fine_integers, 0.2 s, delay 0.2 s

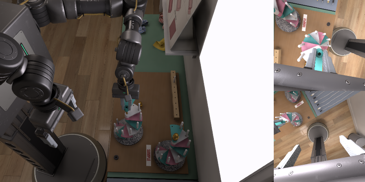R 369 -118 575, 0 0 -100, 0 -100 0, 110. L 450 151 273, 5 -24 -97, -98 -20 0, 18. Base. Camera 651 -323 1140, -17 54 -82, 96 29 -1
36880,-11758,57510,31413,-8,-8,11000,45018,15110,27342,23027,-18838,2875,1842,0,0,0

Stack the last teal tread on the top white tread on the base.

36871,-11759,57516,31416,-9,-4,11000,44927,15152,25649,23011,-18902,2883,36,-18,3,4
